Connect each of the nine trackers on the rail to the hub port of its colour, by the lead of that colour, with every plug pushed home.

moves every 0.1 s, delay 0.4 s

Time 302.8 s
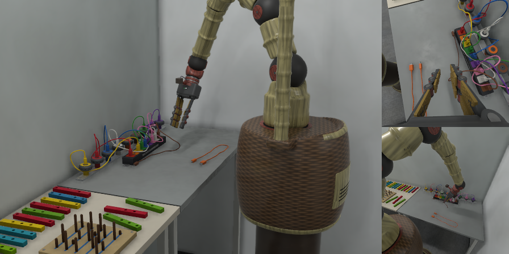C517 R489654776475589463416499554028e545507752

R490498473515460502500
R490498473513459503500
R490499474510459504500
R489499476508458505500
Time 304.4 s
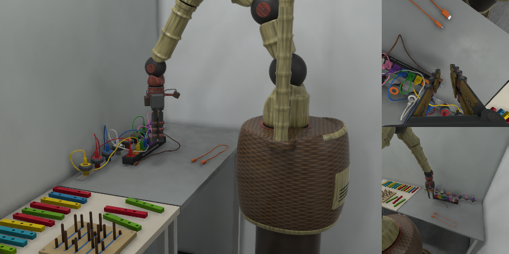C517 R469656736501600501527500404028e525500714

R468523498500465500500
R467528505500473501500
R475526508500485501500
R485518507500494501500
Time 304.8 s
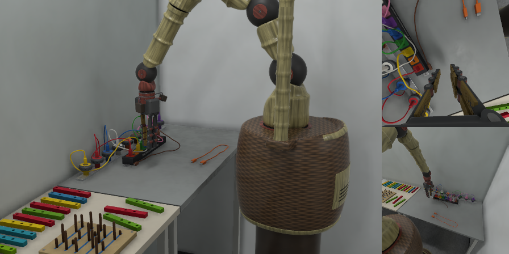C517 R461660731500600500572500430028e519505712

R494508504
R499501502
hold
R501499501500501501500
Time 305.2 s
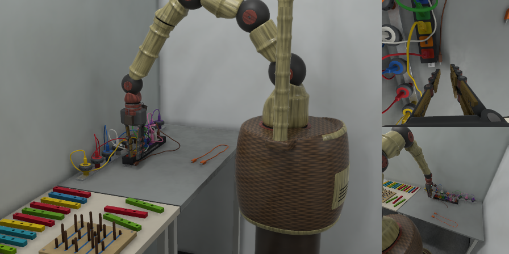C517 R447673732501600500593499464028e507517713

hold
hold
hold
R501497500
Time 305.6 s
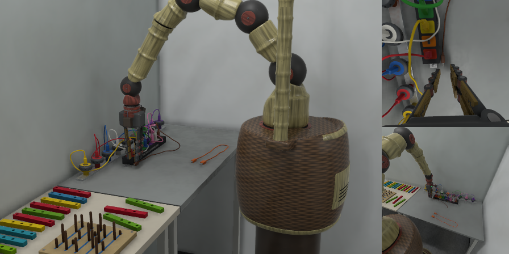C517 R446674732501600500594500465028e505519714

R502497501
hold
R502498501
hold
hold
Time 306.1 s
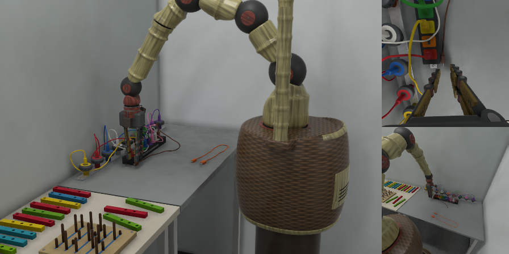C517 R446674733500600500593500464028e505519714

R503505502
R504511503
R505515503
R503514503
R503512501
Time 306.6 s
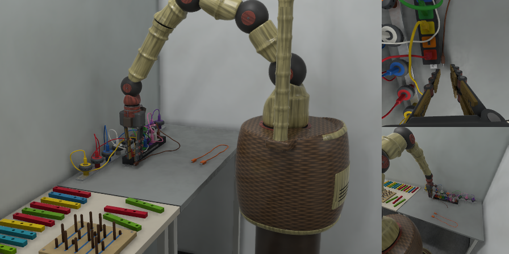C517 R446674733500600500593500464028e506519714

R504508500500499500500
R508502498500496500500
R513500498500492500500
R516498498500490501500
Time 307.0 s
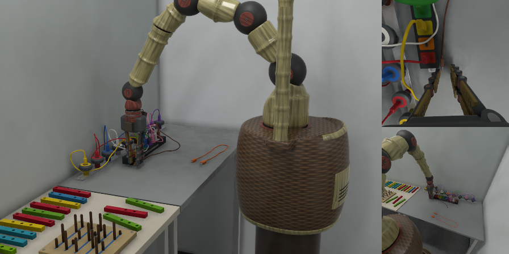C517 R447680734500600500593500464028e504523716

R517498500500489501500
R518498501500488500500
R516499502500488500500
R507499502500491500500
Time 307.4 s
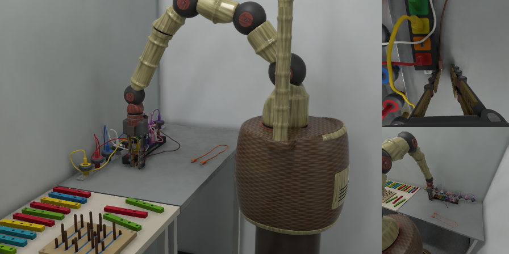C517 R450683733501600500595499470028e504524716

R498498503500494500500
R495498502
R498499501
hold
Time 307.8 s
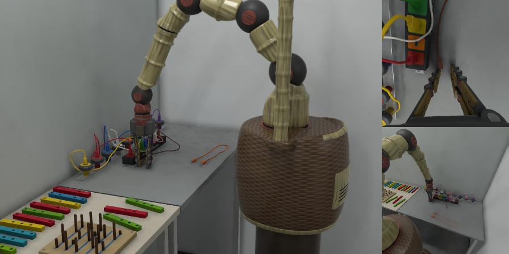C517 R456682734500600500599500486028e506521717

hold
hold
hold
hold
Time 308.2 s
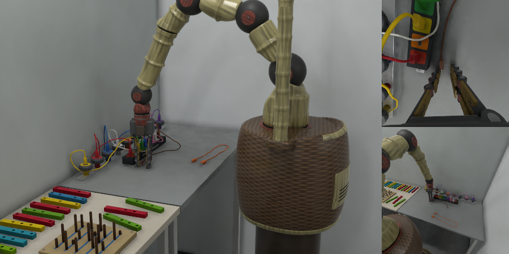C517 R455683734500600500600500492028e506522717

R501499501
hold
hold
hold
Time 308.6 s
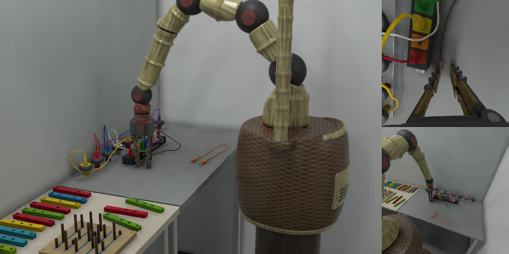C517 R455683734500600500600500491028e506522717

R507498500500496500500
R514498500500492500500
R518498501500490500500
R517498503500491500500
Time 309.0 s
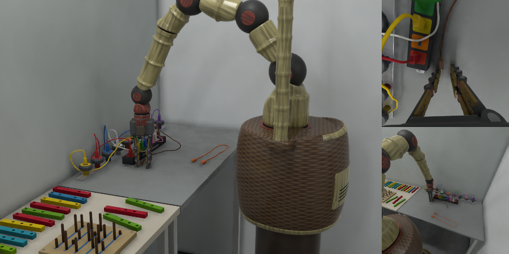C517 R455683735500600500600500491028e506522717

R512498503500494500500
R506499502500497500500
R497499500500500500500
R490499499500503500500
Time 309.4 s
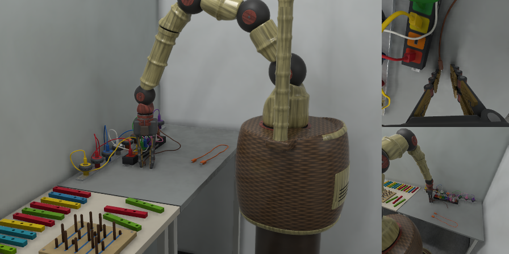C517 R459683735500600500600500501028e507521718

R487498499500504500500
R489498500500504500500
R494498500500503500500
R498498500
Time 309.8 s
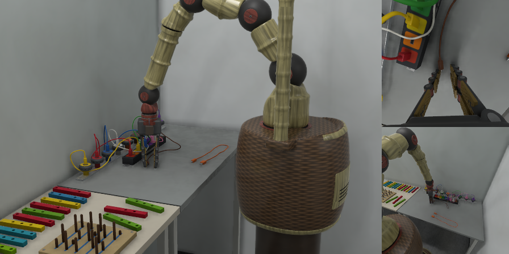C517 R462683736500600500600500506028e508520719

R500498500
hold
hold
hold
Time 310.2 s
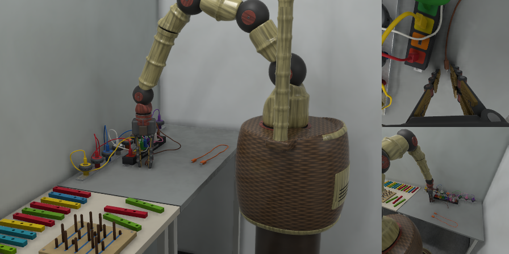C517 R457683735500600500600500501028e506522718

hold
hold
R502497506497500500500
R502496513494499500500
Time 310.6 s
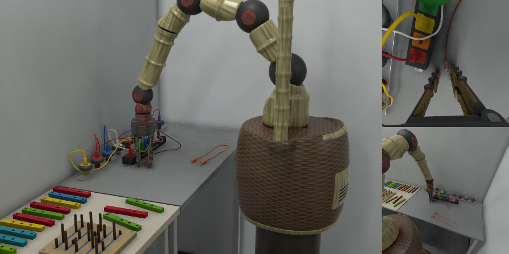C517 R456683735500600500600500500028e506522718

R502496518491499500500
R503497519491499500500
R503498517491499500500
R503499514492499500500
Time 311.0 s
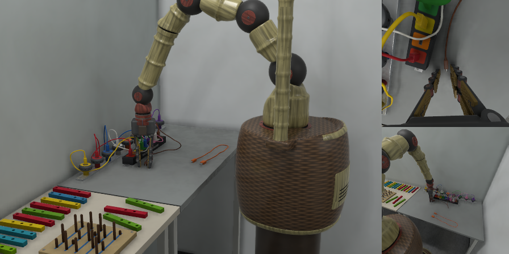C517 R457683736500600499600500500028e506522719

R502498509495499501500
hold
hold
hold
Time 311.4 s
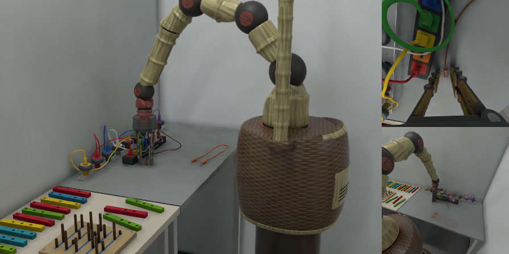C517 R457682743501599486600499502028e508524728

hold
R501499501
hold
hold
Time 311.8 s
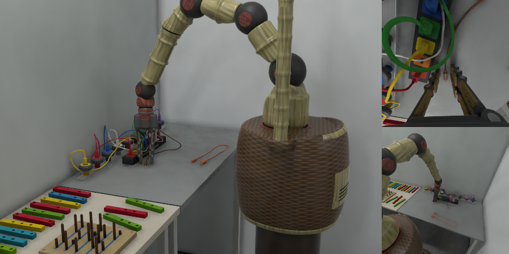C517 R457682745500598482600500503028e509526731

R501500500
R501501501500501500472
hold
hold
hold
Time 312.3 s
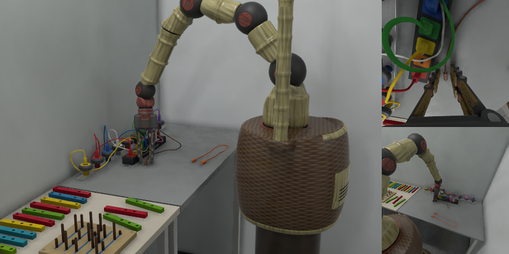C517 R457682746500598482600500503028e509526731

R501501500
hold
hold
hold
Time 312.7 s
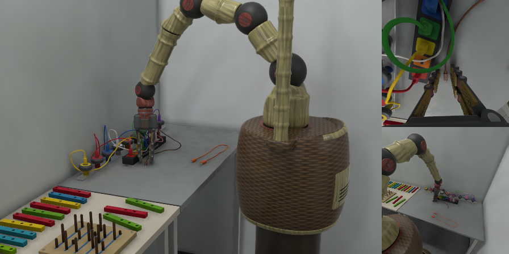C517 R457682746501598482600500502027e509526731

hold
hold
R501500500
hold
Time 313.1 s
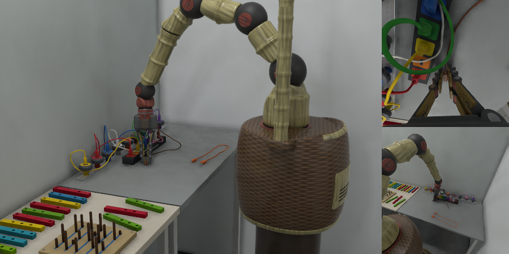C517 R457682746501598482600500502011e508526731

hold
R501490500
R501478500501500500500
R501460503505498500500
R502449506510496500500
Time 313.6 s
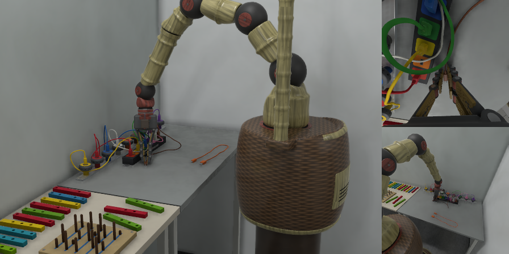C517 R457682746501598482600500502011e509526731

R502447511517493501500
R503454516523490501500
R501463521526489502500
R500471524526489503500
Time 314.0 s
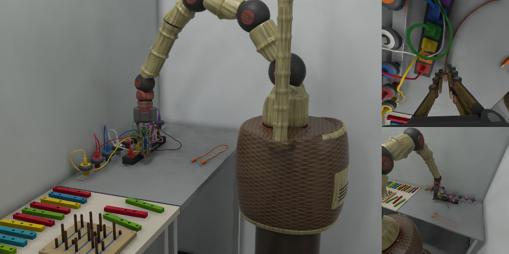C517 R457672747500599487600500504011e512520728

R501479526523491504500
R501484526521492505500
R502489525519492505500
R501492523517493505500e505508494
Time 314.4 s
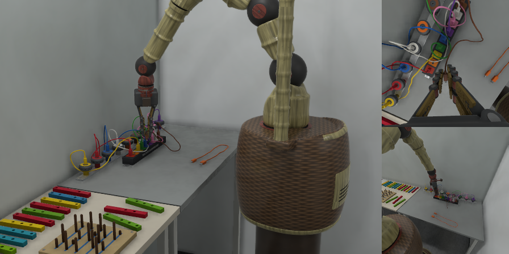C517 R457654754497598518598500518011e520505717

R501495522516493505500
R502497522515493505500
R502498523515493506500
R502499524516493507500
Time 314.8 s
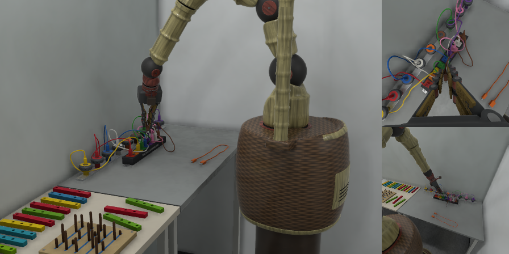C517 R457649763488590541596500528011e526503712

R503500527518493508500
R503502531519492509500
R503504536521490511500
R502507539522489513500
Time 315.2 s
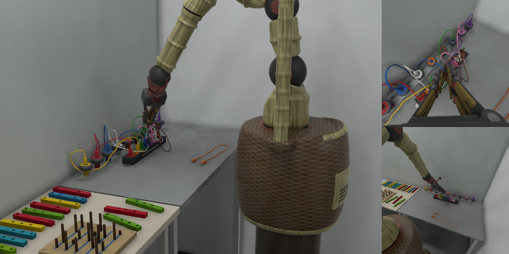C517 R457648773475577559592500539011e531508710

R497516541521490513500
R490525540517491511500
R477529532511494508500
R467526522
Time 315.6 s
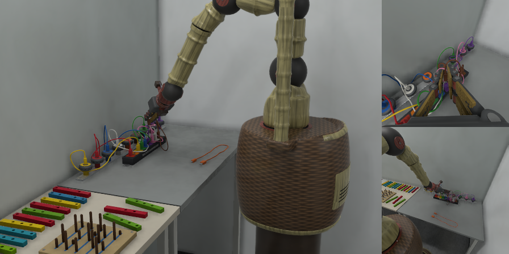C517 R458650787458554573587500550011e537522712

R469515513
R478505507
R489498504
R496498502
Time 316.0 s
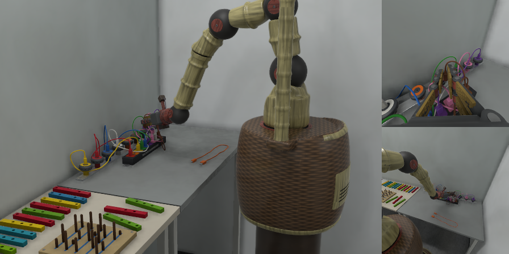C517 R451660802445532577581500558011e534544721

hold
hold
hold
R500500501501500499500
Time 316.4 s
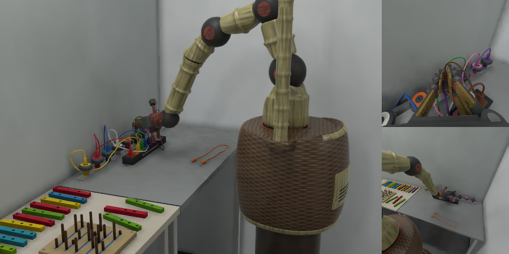C517 R442663805445531577581500558011e528551724

R499501501501500498500
R499502501
R500502501
R502503500
